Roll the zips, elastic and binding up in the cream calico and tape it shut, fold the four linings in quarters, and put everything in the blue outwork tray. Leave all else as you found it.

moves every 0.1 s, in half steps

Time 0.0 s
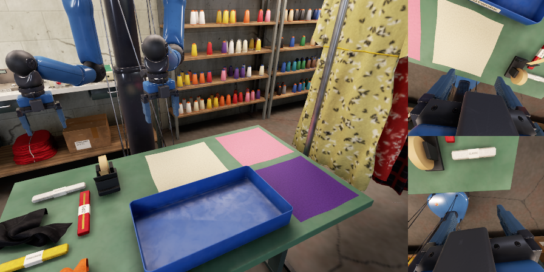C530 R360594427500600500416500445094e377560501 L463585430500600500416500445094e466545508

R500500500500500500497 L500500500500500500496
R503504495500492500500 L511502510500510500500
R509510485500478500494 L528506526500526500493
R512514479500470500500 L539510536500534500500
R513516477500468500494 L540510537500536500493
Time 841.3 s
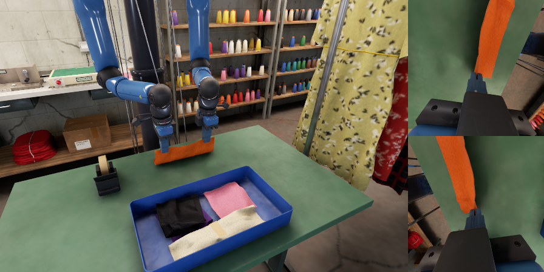C530 R462621431494599512542513410002e404562478 L502621450494599512458486590002e495562524

R514532467519500508500 L514532467518500510500
R513530471517500507500 L513530471517500507500
R512528474513500506500 L512528474513500506500
R511526478513500506500 L511526478513500506500
R510524480513500506500 L510524480513500506500
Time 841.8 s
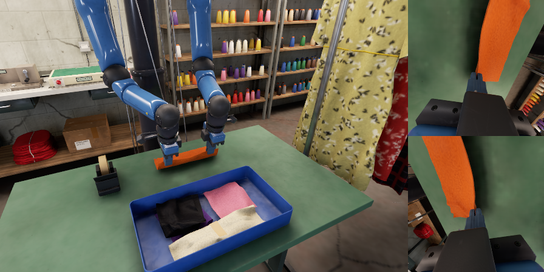C530 R465630423488595527540530413002e416558465 L505630442487595527459470586002e498559505

R510524480513500506500 L511524478513500506500
R510522480513500506500 L508522480513500506500
R508520480512500508500 L508520481515500507500
R507518483515500507500 L507518483515500507500
hold
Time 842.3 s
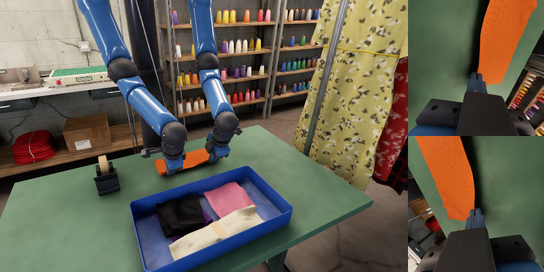C530 R468635418482590539538543418002e428549450 L508635437481590539462457582002e503551487

R501502498 L501502498
L499500504500500500500
R499498504499500502500
hold
R500500500
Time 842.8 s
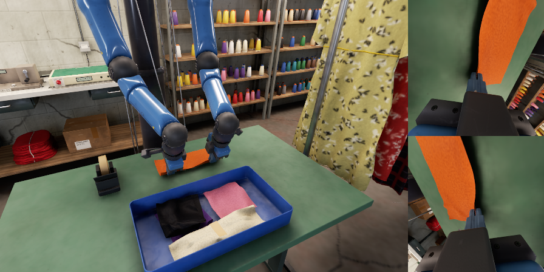C530 R467635419481590539538543418002e430547448 L508635437481590539462457582002e503550485

hold
hold
R499498502500500500510 L499498502500500500510
R499496504 L499496504
R499494504 L499494504
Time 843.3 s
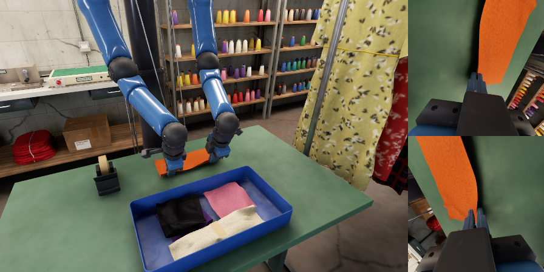C530 R467635419481590539538543418012e429548449 L508635437481590539462457582002e503550486

R499496502499500498509 L499494502498500499516
R500496500
R498496499500500500506 L499498502500500500508
R500496500 L500496500
R500496500498500499500 L500494500498500499500
